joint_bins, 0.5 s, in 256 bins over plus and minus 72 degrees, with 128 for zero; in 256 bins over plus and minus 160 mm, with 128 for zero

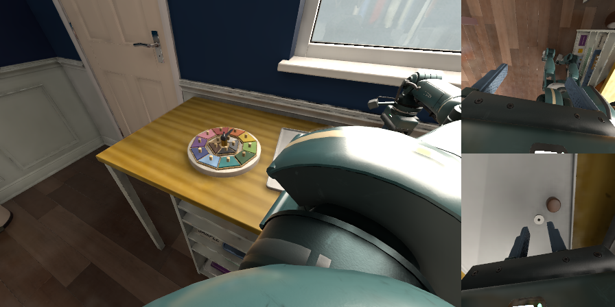R joints 88 120 -94 45 -85 87 -97, -31 -801 64, 0 0 -100, 38 -93 0, 34. L joints 12 140 24 100 -32 108 -154, 276 312 423, 0 0 -100, 0 -100 0, 110. Torso joints 373. Base. Head -52 40. Camera 82 -67 446, 47 -60 -64, -79 -61 0

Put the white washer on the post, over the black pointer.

141 126 110 123 129 119 126 79 128 128 128 129 128 128 128 255 129 128 128 128 128 128
